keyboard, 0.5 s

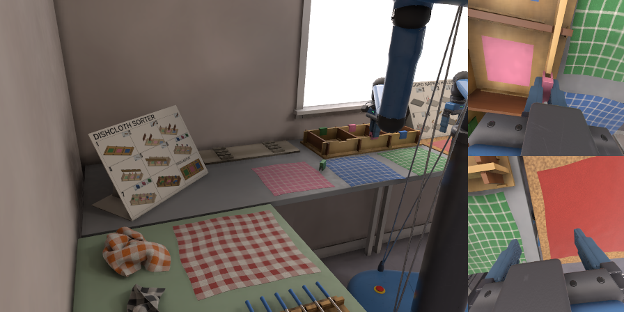R 1003 517 1605, 0 100 0, 92 0 38, 93. L 653 546 1607, 0 100 0, 32 0 -95, 15. Base. Camera 629, 0 38 93, 100 0 0

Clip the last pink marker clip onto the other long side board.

L> f12 w1 x15
